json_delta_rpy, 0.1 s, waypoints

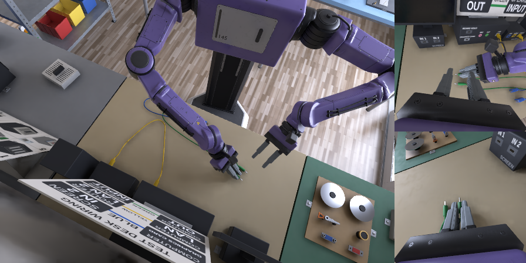R 542 139 26, 28 69 -67, 93 -37 0, 10. L 501 190 149, 67 -38 -64, -49 -87 0, 36. Base. Camera 777 -4 869, -39 -6 -92, -29 96 6

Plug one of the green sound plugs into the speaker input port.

{"right": {"position": {"x": 3.2, "y": -55.9, "z": 57.8}, "rotation": {"roll": 0.0, "pitch": 0.0, "yaw": -7.1}, "grip": 0.00}, "left": {"position": {"x": -0.3, "y": -0.2, "z": -0.1}}, "base": {"forward": 0.5, "left": 0.0, "turn_left": 0.0}}
